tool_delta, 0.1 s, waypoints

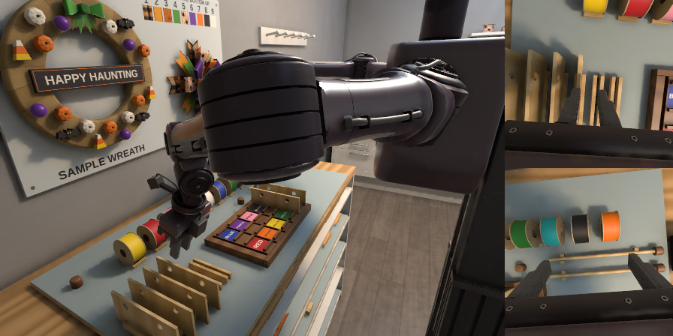R 36 313 1132, -32 93 19, 50 0 87, 110. L -178 402 532, -29 94 17, 50 -1 87, 24. Base. Camera 527, -1 37 93, 100 3 0

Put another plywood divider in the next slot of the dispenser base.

R500501501500500500500 L500481502501500500500 B500500500
